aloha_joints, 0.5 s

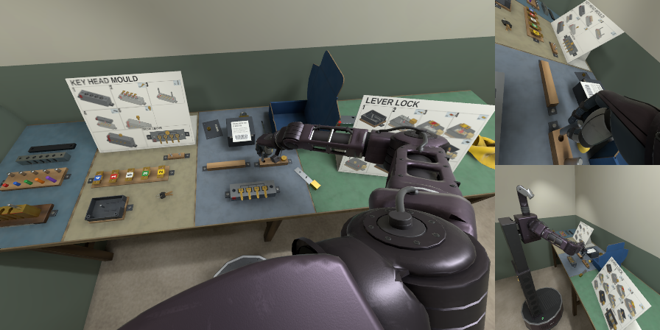R joints 45 62 -74 100 48 -35 25, 482 -236 89, 1 0 -100, 91 42 1, 4, tips 13 30 104, 20 47 105, 5 47 105, -8 34 49, -18 34 44. Torso joints 793. Base. Head -21 58. Camera 115 -29 678, 50 -19 -85, -36 -93 0
[0.791, 1.078, -1.300, 1.748, 0.844, -0.609, 0.445, 0.05, 0.013, 0.030, 0.104, 0.020, 0.047, 0.105, 0.005, 0.047, 0.105, -0.008, 0.034, 0.049, -0.018, 0.034, 0.044, 0.793, 0.000, 0.000, 0.000, -0.373, 1.010]

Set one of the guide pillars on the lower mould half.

[0.660, 0.943, -1.236, 2.082, 0.447, -0.961, 0.830, 0.00, 0.014, 0.038, 0.101, 0.019, 0.042, 0.104, 0.005, 0.043, 0.103, -0.008, 0.035, 0.048, -0.018, 0.035, 0.043, 0.793, 0.000, 0.000, 0.000, -0.372, 1.007]
